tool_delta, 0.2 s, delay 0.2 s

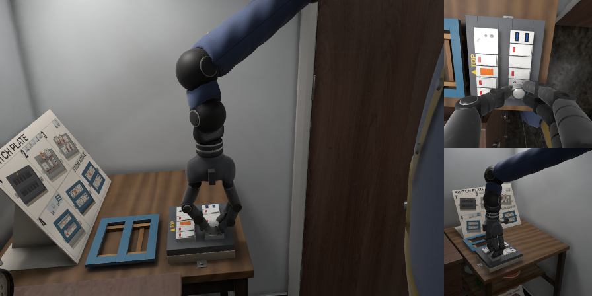R -35 492 747, 0 100 0, 99 0 10, 20, tips 0 -23 176, 15 19 178, -15 20 178. Base. Camera 567, -1 38 93, 100 3 0

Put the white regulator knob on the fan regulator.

R500500500500500500507t500497500i500505500m500504500 B500500500
